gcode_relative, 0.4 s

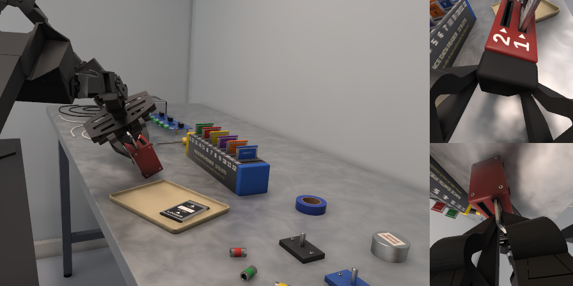R 401 156 93, 42 59 -69, -88 6 -48, 4. L 439 228 41, 24 -79 -56, -90 4 -44, 48. Camera 158 -710 326, 45 85 -25, 89 -45 6

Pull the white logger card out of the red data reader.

T1 G91 G1 X1.6 Y-5.3 Z38.6 A4.0 B-4.8 C6.9 S0.0
T2 G91 G1 X2.9 Y-2.8 Z41.2 A-6.2 B-4.6 C-0.9 S37.9
